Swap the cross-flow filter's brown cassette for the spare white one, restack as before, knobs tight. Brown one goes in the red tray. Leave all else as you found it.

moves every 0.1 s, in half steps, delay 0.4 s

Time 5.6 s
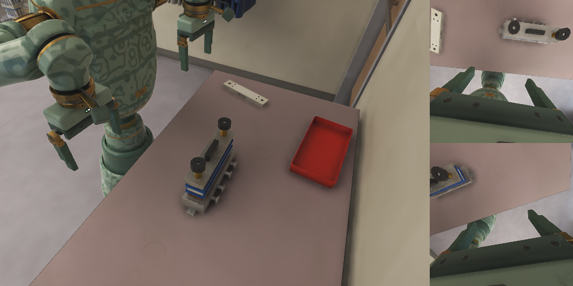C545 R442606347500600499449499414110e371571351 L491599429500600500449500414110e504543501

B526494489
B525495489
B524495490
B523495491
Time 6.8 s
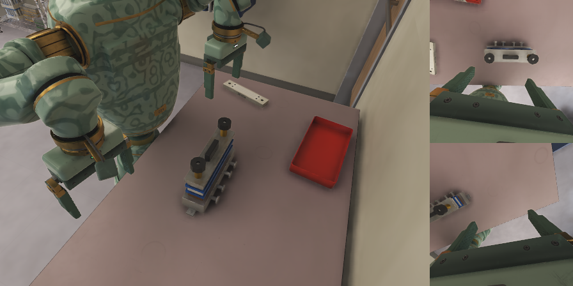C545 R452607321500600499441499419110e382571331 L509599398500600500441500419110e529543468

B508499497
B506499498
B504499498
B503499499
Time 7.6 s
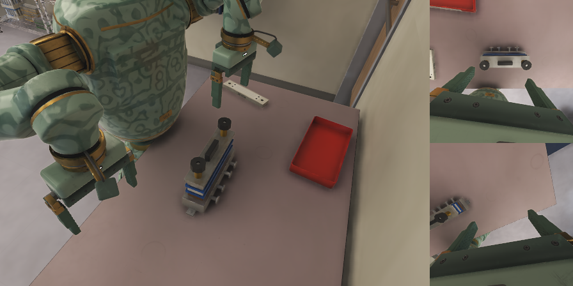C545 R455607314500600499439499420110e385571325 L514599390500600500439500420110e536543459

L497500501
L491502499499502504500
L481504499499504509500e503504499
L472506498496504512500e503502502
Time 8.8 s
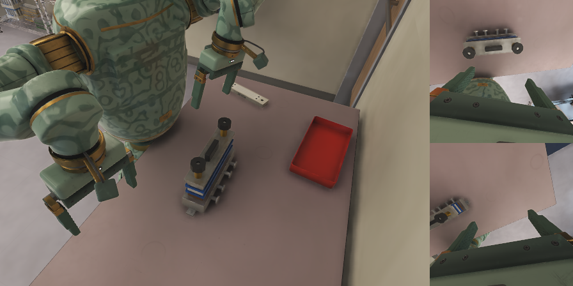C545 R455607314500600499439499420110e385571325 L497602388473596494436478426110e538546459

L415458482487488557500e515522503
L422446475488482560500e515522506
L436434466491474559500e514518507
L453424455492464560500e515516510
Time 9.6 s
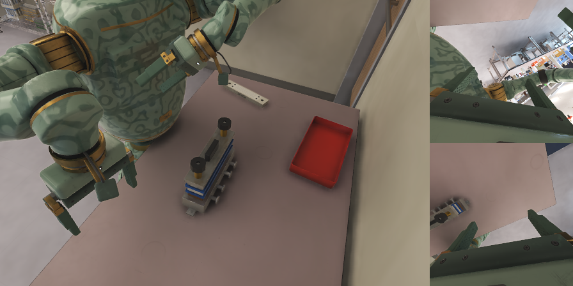C545 R455606314500600499439499420110e385571325 L464585379418548468490433426110e542552460

L571460430515436549500e513520509
L585484437523434545500
L597512448530434538500
L602536466535436534500e512516511
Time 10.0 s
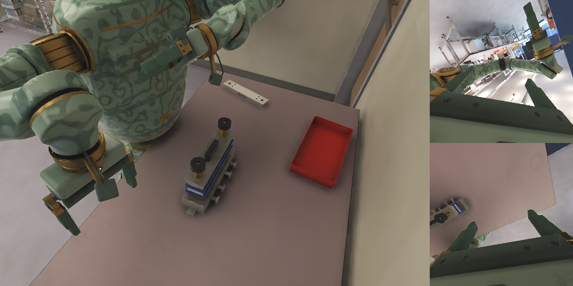C545 R455606314500600499439499420110e385571325 L469570364425516436546442433110e545555462

L599558483541438528500e513522509
L593580503549442524500e512522508
L583594524554448520500e510518510
L570600543557454515500e509512511
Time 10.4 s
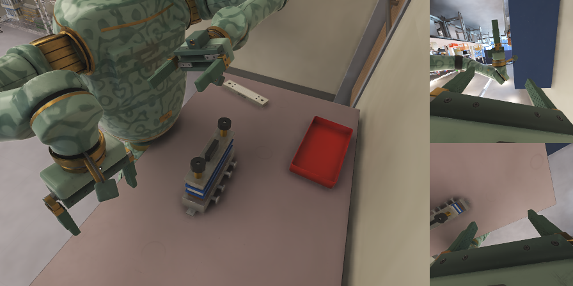C545 R455606314500600499439499420110e385571325 L489572352459515410586474457110e547558464

L554600562559462509500e508510510
L541598577560468508500e506508509
L527590587561476506500e504508505
L518578593558482504500e502506504
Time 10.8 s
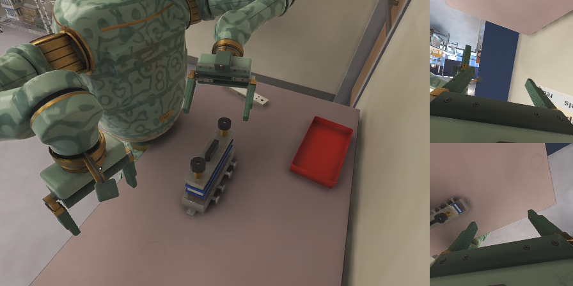C545 R455606314500600499439499420110e385571325 L507591356490546412599500488110e550562466

L510564594557488503500e504508505
L504552595552494502500e504510505
L501542590549498500500e502506504
L500532585546500500500e499504502
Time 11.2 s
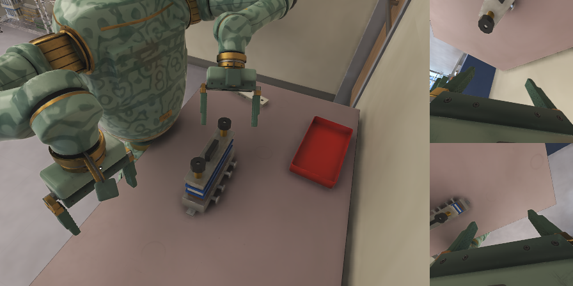C545 R455607314500600499439499420110e385571325 L513609372500576435600505507110e551564468

L497522578540504501500e505506503
L497516568535506502500e503504502
L498510559529506500500e502502501
L499506548524506500500e502504501
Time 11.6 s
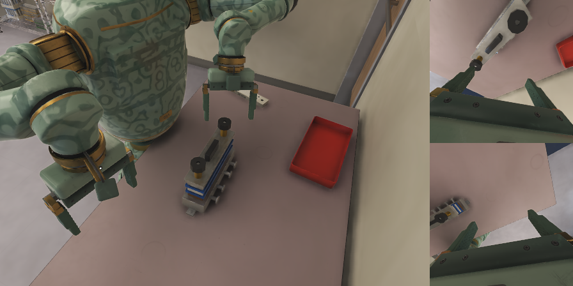C545 R455606314500600499439499420110e385571325 L514620392502595468599503513110e552566469

L498504538519506501500e502504501
L499502526513504502500e500502500
L499500516509502501500
hold
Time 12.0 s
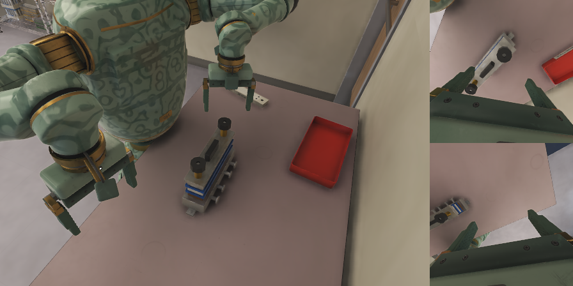C545 R455607314500600499439499420110e385571325 L513623406500600491600501509110e553568471

L501500503501500498500
L499500502
hold
R499498502500500500460
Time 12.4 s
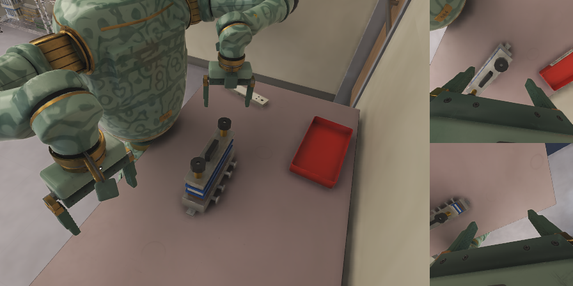C545 R455606314500600499439499420110e385571325 L513624411499600500600501506110e553568471

R503500507500502500460
R510504517500508500460
R523512533500514500488
R537518552500522500500
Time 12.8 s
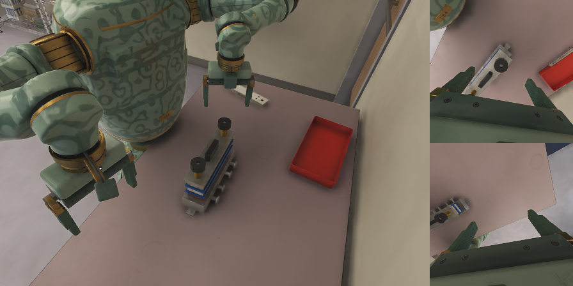C545 R455606314500600499439499420110e385571325 L513624411499600500600501506110e553568471

R547520566500530500500
R550522571500532500500
R553522575501534498500
R553524575501534498500
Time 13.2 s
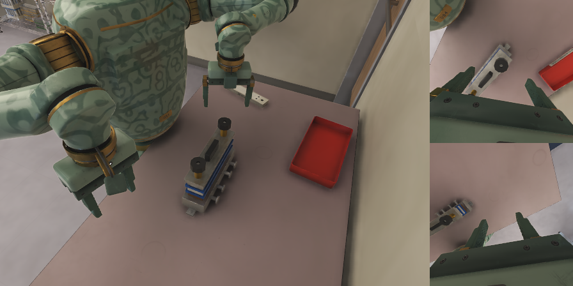C545 R458608319500600499433499426062e387571325 L513624411499600500600501506110e553568471

R553524575501534498500
R553522575501534498500 L500498500500500500460
R553522575501534498500 L499500502500508500460
R553524575503532499500 L499504502500522500467
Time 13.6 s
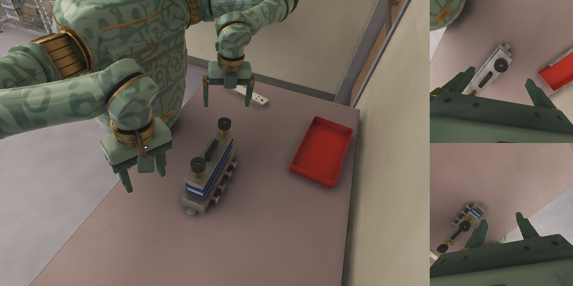C545 R470614335500600499417499444062e397567323 L513624411499600500600501506110e553568471

R553526575502532501500 L499510502500530500500
R552528572500534500500 L499514502502534501500
R546538563501530498500 L498524503502536501500
R533554547501522498500 L498536503499534502500
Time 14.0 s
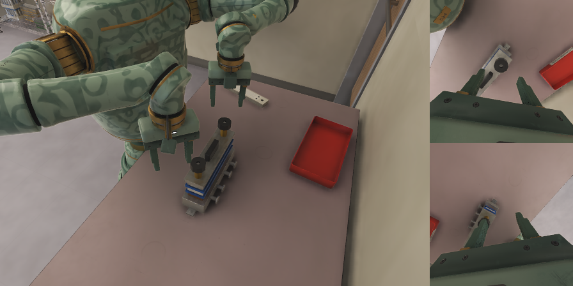C545 R481619351500600499405500467062e412563324 L513624411500600500600500501062e553568470

R519554528501512498500 L499540502499524502500
R509540511 L499536502500514500500
R502524504499502497500 L497524501
L497510501
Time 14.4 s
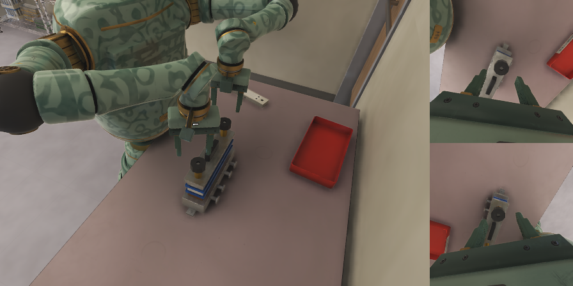C545 R492627366499600500401499490062e429560328 L513629411499600501597501476062e554573470

R499500502500500500500
R500498500
hold
R500504500 L500504500
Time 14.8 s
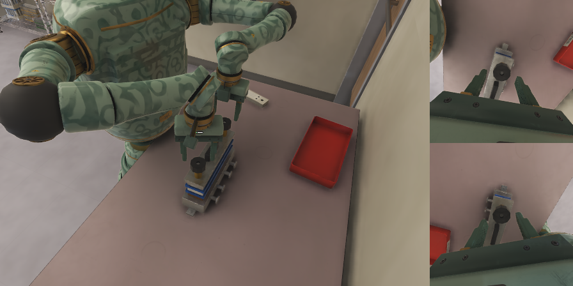C545 R494635368500600500400500494062e435565329 L512635411499600501594501467062e554581470

R499512502 L500512500
R499526502500498500500 L501526498498500499500
R499540502 L501538496498498499500
R500540500 L499538497498498499500
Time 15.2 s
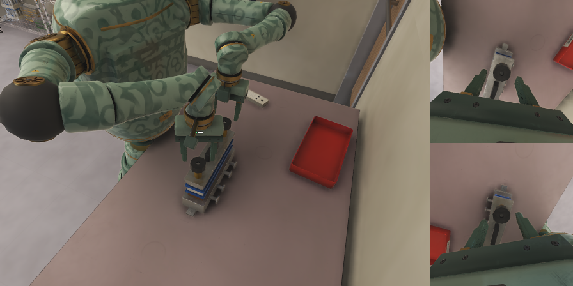C545 R494635368500600500400500494062e435565329 L513636411499600501594501467062e554581470

R498528499 L501528498
R497514501 L500516500
hold
R500500500
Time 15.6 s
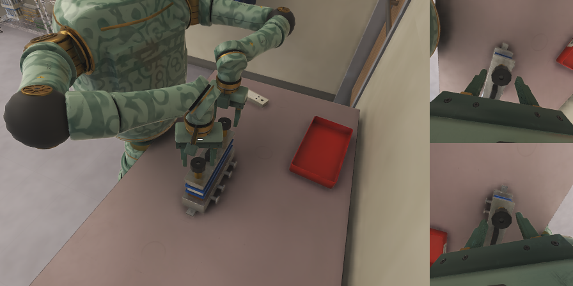C545 R494642369499600500400499493062e436568328 L513642411499600500595501468062e554585469

R500500500501498498460 L500500500500500500460
R500500500501498498460 L500500500500500500460
R500498500500500500460 L499498502500500500460
L500498500498500499490
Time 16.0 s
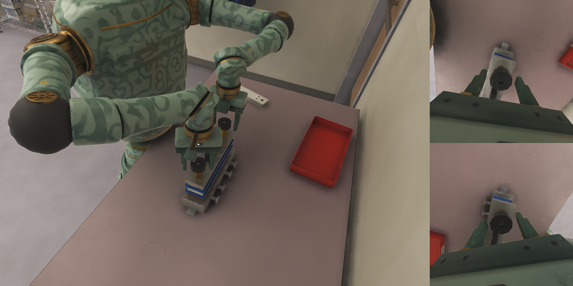C545 R494645368500600500400500493062e436571328 L513645411500600500595500468062e554589469

L500498500498500499490
R499500502500500500460 L500498500498500499490
R499500502500500500490
R499500502500490500490 L500498500498488499500
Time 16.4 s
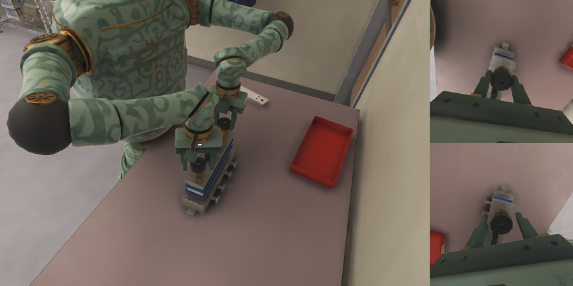C545 R494645368500600500400500492042e436571328 L513645411499600500595501468041e554589470

R499500502500470500490 L500498500498470499500
R500500500500442500500 L500498500498442499500
R500500500501412498500 L500498500498412499500
R500500500501396498500e493534493 L500498500498396499500
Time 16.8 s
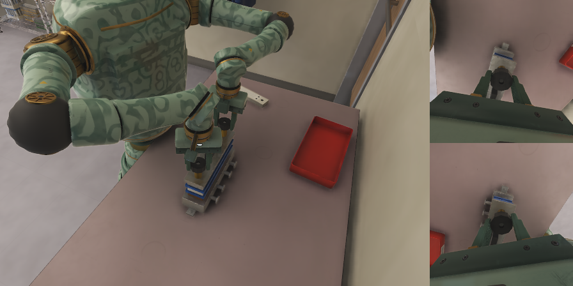C545 R494645368500600500400500491042e436571328 L513645411499600500595501469041e554589470

R500500500501392498500 L500498500498392499500
R500500500501392498500 L500498500498392499500
R498500499501390498500 L500498500500390500500
R498500499501390498500 L499498502500390500500
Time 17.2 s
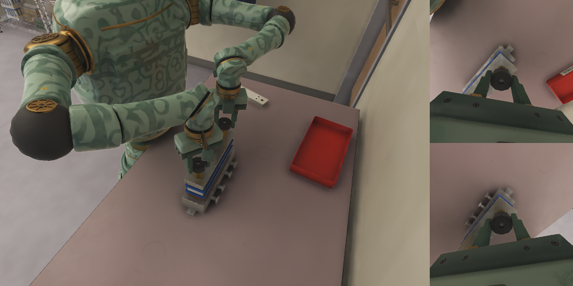C545 R494645368499600500424500435042e436576327 L513645411499600500595501530041e554583469

R498500499501392498500e493536495 L499498502501392498500
R498500499503392499500 L499498502501390498500
R499500497503392499500 L500500500501392498500
R498500496503392499500 L498500499501392498500
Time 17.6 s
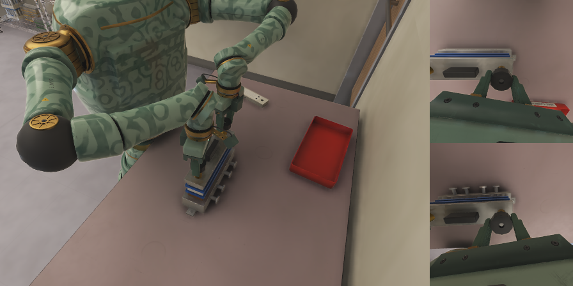C545 R494645369500600499497499400042e435582326 L513645411499600500543501590041e553575469

R498500496503392499500 L498500499501390498500
R498500496503392499500 L498500499501390498500
R499500494503390499500e496536502 L498500499501390498500
R499500494502392501500 L500500500500392500500
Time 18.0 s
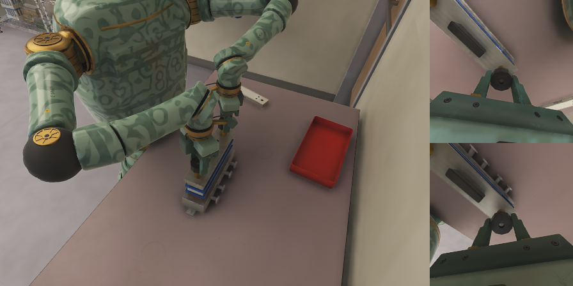C545 R494645369500600499572499430042e435588326 L513645411499600499462500592041e551567467

R499500494502392501500 L500500500500392500500
R499500494502390501500 L500500500500390500500
R500500493502390501500e498534506 L500500500502390501500
R500500493502392501500 L500500500502392501500
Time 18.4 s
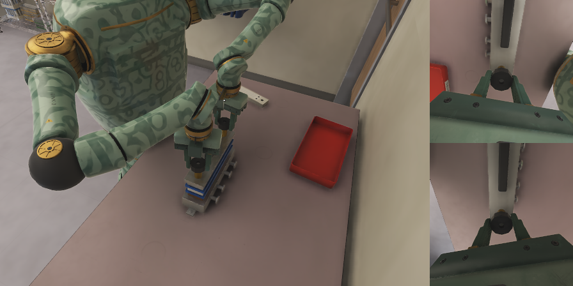C545 R494644369501600499600499495042e434593326 L513645411499600499410500544041e549561466

R502500494502392501500 L500500500502390501500
R502500494501392503500e502534511 L500500500502390501500
R502500494501392503500 L502500501502392501500
R502500494499390502500 L503500499500392500500e480480491
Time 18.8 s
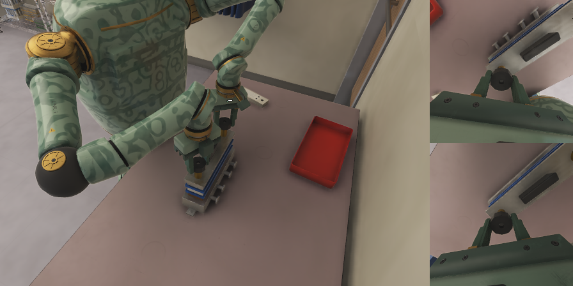C545 R494644369501600500571499571042e434600327 L512645411499600499407499463041e544552464

R502500494500392500500 L502500501500392500500
R502500494500392500500e501514506 L502500501500390500500
R502500494500392500500e501502503 L502500501500392500500
R502500494500408500500 L502500501500408500500
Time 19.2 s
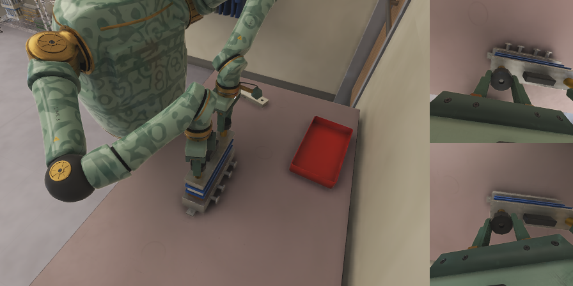C545 R493644369501600501496499600042e434608330 L512645410499600499464499407041e537543461

R501500496500434500500 L502500501500434500500
R501500496500464500500 L503500502500464500500
R501500496500486500500 L503500502500486500500
hold
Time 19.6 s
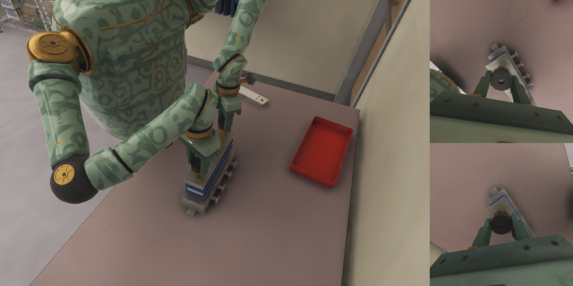C545 R494644369500600501425500566042e435611331 L512645410499600499543500410041e530537458

hold
R501500496500502500512 L503500502500502500512
hold
hold
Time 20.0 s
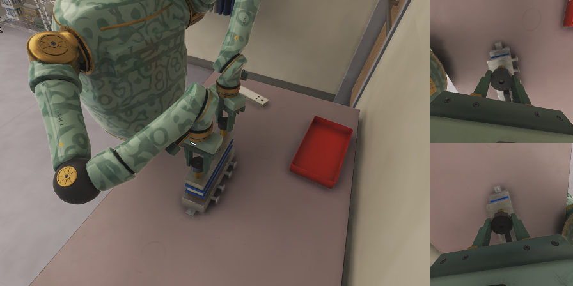C545 R494644369500600501411500546042e435613332 L512645410499600499564500423041e526534456

L497500501
R499498502500504500500 L497500501500506500500
R499500502500520500500 L497500501500522500500
R500500500500542500500 L499498502500542500500
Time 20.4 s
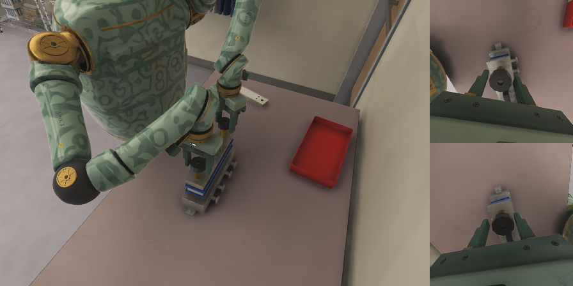C545 R494644368500600501411500546054e435613332 L513645410499600499564500423053e526534456

R501498503500574500500 L499498502500572500500
R499498502500598500500 L500500500500598500500
R500498500500606500500e498470489 L500500500500608500500
R499500502500608500500 L500500500500608500500
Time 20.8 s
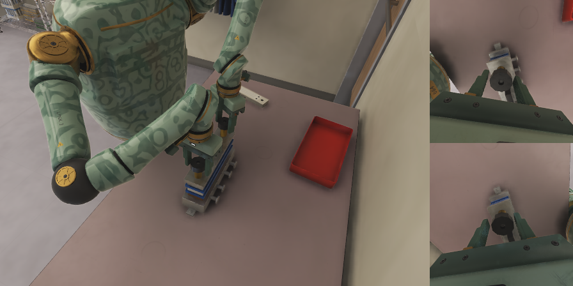C545 R494645368500600501420500560054e434612331 L512645410499600499550500413053e528536457

R499500502499610502500 L499500502500610500500
R499498502500610500500 L497498501500610500500
R500498500500610500500e497474493 L498498499500610500500
R499498502502608501500 L500500500500608500500
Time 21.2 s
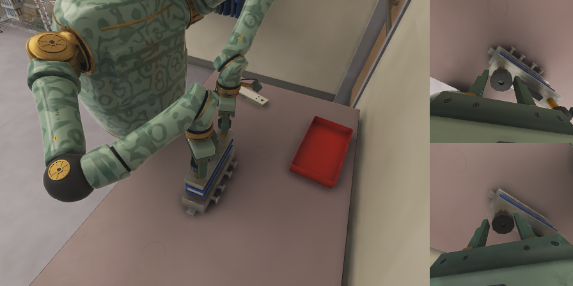C545 R494645368501600501485500599054e434605328 L513645410499600499475499403053e538544461

R499498502502610501500 L500500500500608500500
R499498502500610500500 L499500502500610500500
R500498500499608502500 L499500502500610500500
R500500500500608500500 L497500501500608500500
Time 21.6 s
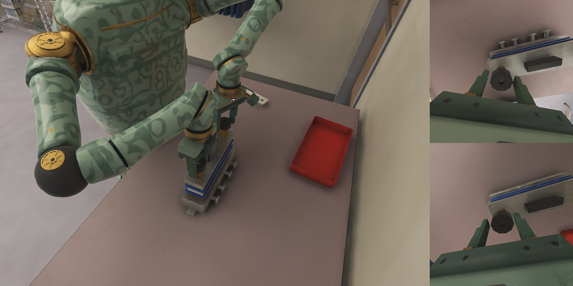C545 R494644368500600501563499578054e434598327 L513645410499600499412499453053e545553464

R499500502500608500500 L498500499500608500500
R499498502500610500500 L500498500500610500500
R499498502500610500500e503476499 L499498502500610500500
R499498502502610501500 L499500502500610500500
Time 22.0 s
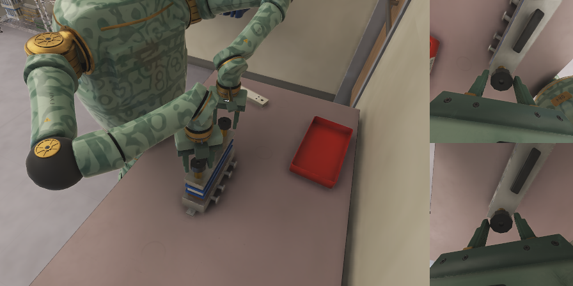C545 R494644368500600500599500516054e434592326 L513645411499600500403499524053e549560466

R499500502502608501500 L500500500500608500500
R500498500499608502500 L498498499500608500500
R499498502499608502500 L497500501500610500500
R499498502500610500500 L500500500500610500500
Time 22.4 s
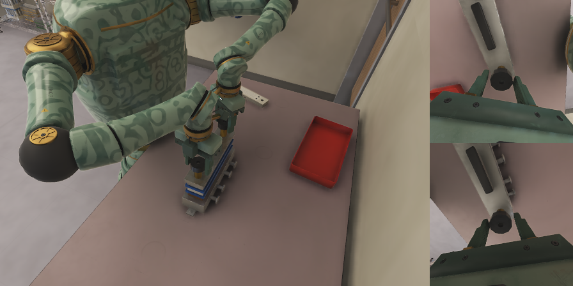C545 R494644368501600501572500430054e434585326 L513645411499600500462500592053e553570468

R499500502500610500500 L500500500499608502500
R500500500502610501500 L500498500497608501500
R500498500502608501500 L499498502498608499500
R499498502500608500500e501474506 L497500501500610500500
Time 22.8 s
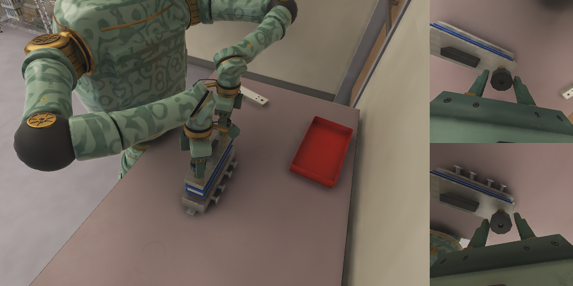C545 R494644368500600500508500400054e435579326 L513645411499600500533500595053e554576468

R499498502500608500500 L498500499500610500500
R499500502500602500500 L500500500498602499500
R499500502500578500500 L499502502500578500500
R500498500500550500500 L500498500500550500500
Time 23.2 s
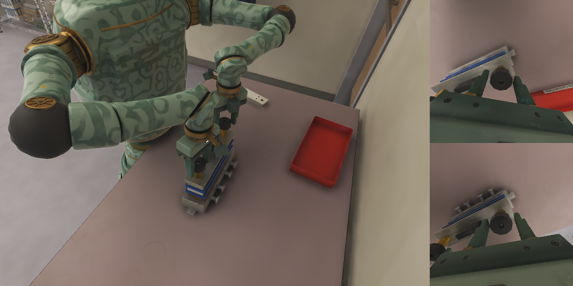C545 R494644368500600500424500435054e436571328 L513645411499600500595501530053e554586470

R499498502500524500500 L500498500500524500500
hold
R499500502500500500500
R500500500
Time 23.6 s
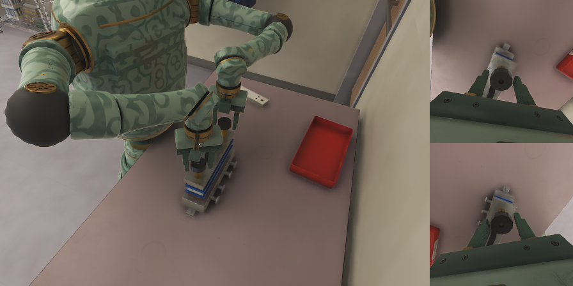C545 R494644368500600500401500486054e436567329 L513645411499600500597501474053e554590470

R500500500500500500460 L497500501500500500460
R499498502500500500460 L497498501500500500460
R500498500500500500460 L500498500498500499460
R500498500500500500490
R500498500500496500490 L500498500498496499500
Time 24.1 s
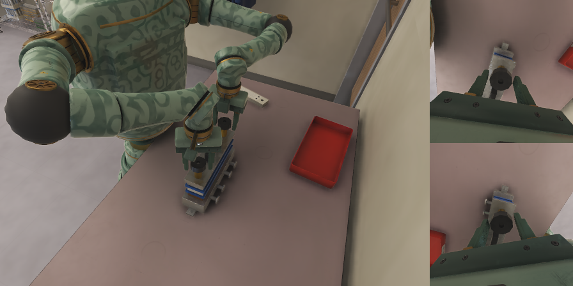C545 R494644368500600500400500492051e437566329 L513645411499600500595501468052e554591470

R500498500500480500490 L500498500498480499500
R500498500500458500500 L500498500500458500500
R500498500500426500500 L500498500500426500500
R500498500500402500500 L500498500500402500500
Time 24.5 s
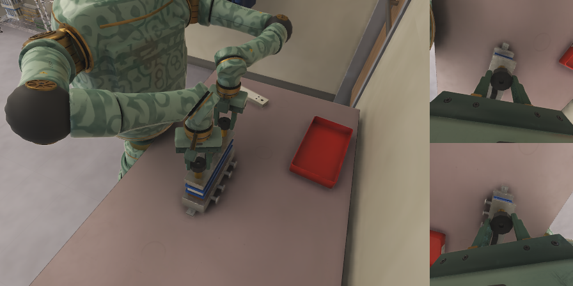C545 R494644368500600500400500492042e437566329 L513645411499600500595501468041e554591470

R500498500501394498500 L499498502500392500500
R500498500501392498500 L499498502500392500500
R500498500501390498500 L497500501500392500500
R500498500501390498500 L497500501500390500500
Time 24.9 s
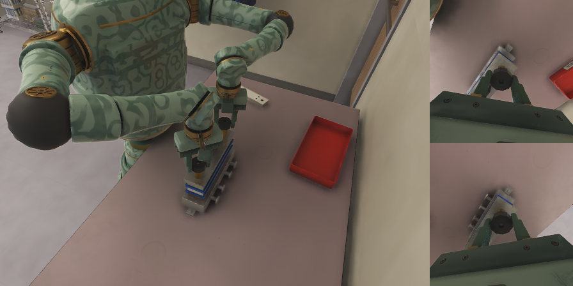C545 R494644368500600500413500451042e436569328 L513645411499600500599501510041e554588470

R500498500501392498500 L497500501500390500500
R500498500501392498500 L497500501500392500500
R500498500501390498500 L497500501500392500500
R500498500503390499500 L497500501500392500500
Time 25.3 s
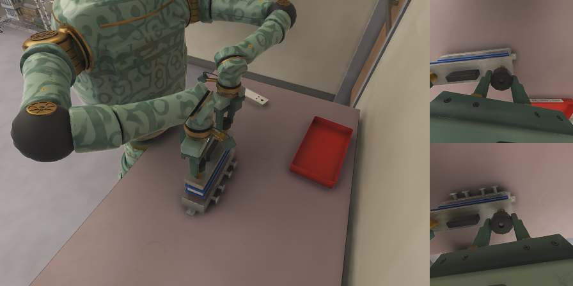C545 R494644369500600500486500401042e435576327 L513645411499600499551501586041e554578469

R500498500503390499500e494536498 L496500499502390501500e496472492
R500498500503392499500 L496500499502390501500
R500498500503392499500 L497500498502390501500
R500498500503390499500 L497500498502392501500
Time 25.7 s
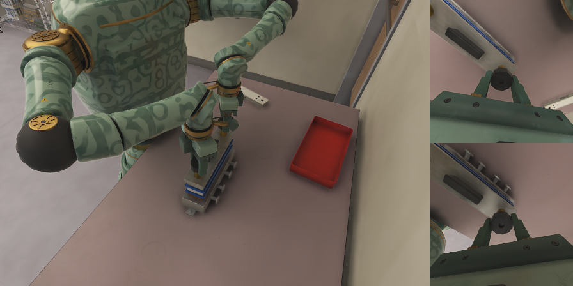C545 R494644369500600499556500417042e435581326 L513645411499600499482501598041e553572469

R500498500502392501500 L497500498502392501500
R500498500502392501500 L497500498502392501500
R500498500502390501500 L497500498502390501500
R500498500502390501500e499534504 L498500499499390502500
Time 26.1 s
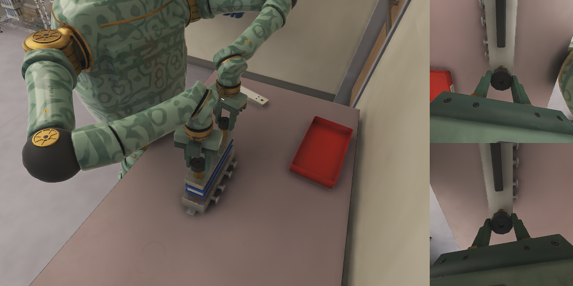C545 R494644369500600499599500485042e434587326 L513645411499600499415500552041e551565467

R500498500502392501500 L498500499499390502500
R500498500502390501500 L498500499500390500500
R500498500502390501500 L498500499499390502500
R500498500502392501500 L498502499499392502500
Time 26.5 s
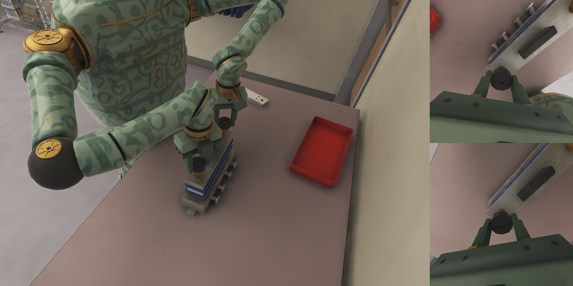C545 R494644369501600500571500570042e434596327 L512644411500600499407499463041e546554465

R500498500500392500500e503534509 L498502499499392502500
R500498500500390500500 L500502500499390502500
R500498500500390500500 L500502500500390500500
R500498500500398500500 L500502500500398500500
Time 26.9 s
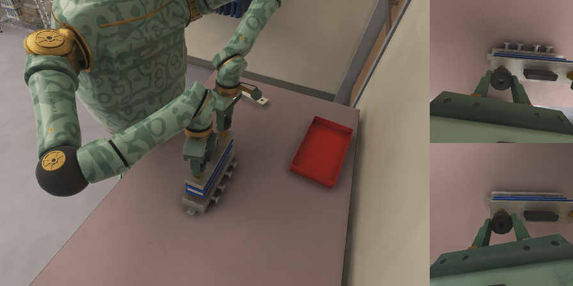C545 R494644369501600500496500600042e434602328 L512644410499600500464499407041e540546461

R500500500500422500500 L500502500500422500500
R500500500500448500500 L500502500500450500500
R500500500500476500500 L500502500500476500500
R500500500500494500500
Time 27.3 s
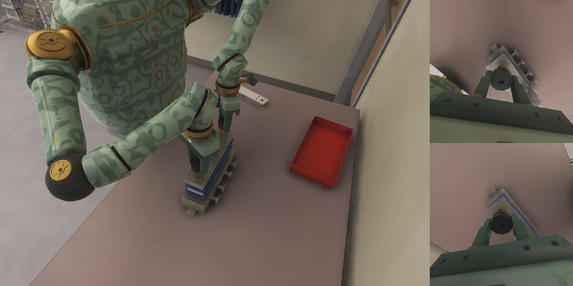C545 R494644369501600501431500572042e434607330 L512644410499600500535500406041e534540459

hold
hold
R500500500500500500511 L499502502500500500513
hold
